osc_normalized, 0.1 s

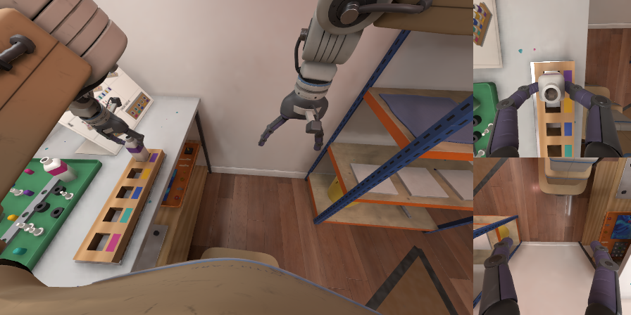R 397 -100 1067, 0 0 -100, 0 100 0, 126, tips 0 -74 146, 0 74 147. L 437 416 968, 26 2 -97, 6 -100 -1, 35, tips 0 25 145, 0 -26 146. Base. Camera 96 9 1378, 61 7 -79, 11 -99 0

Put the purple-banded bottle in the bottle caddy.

[0.000, 0.000, 0.000, 0.000, 0.000, 0.000, -1.00, 0.000, 0.000, 0.000, 0.000, 0.000, 0.000, 0.001, 0.001, -0.050, 0.000, 0.000, 0.000, 0.67, 0.000, 0.000, 0.000, 0.000, 0.000, 0.000, 0.000, 0.000, 0.000]
